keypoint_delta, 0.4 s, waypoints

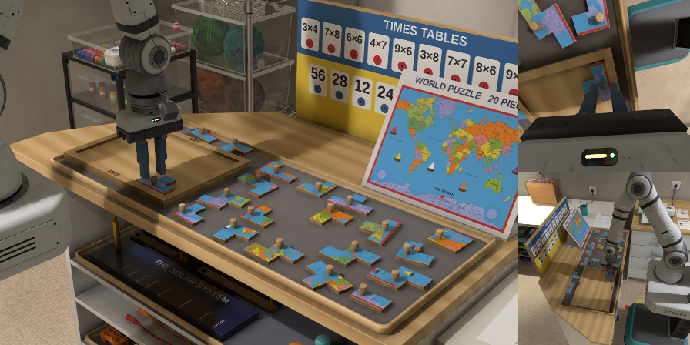R -198 611 1263, -1 100 -1, -80 -1 -60, 22. Base. Camera 667, 0 44 90, 100 0 0

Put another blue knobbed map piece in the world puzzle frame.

R512479542502499497497499505 B500500500
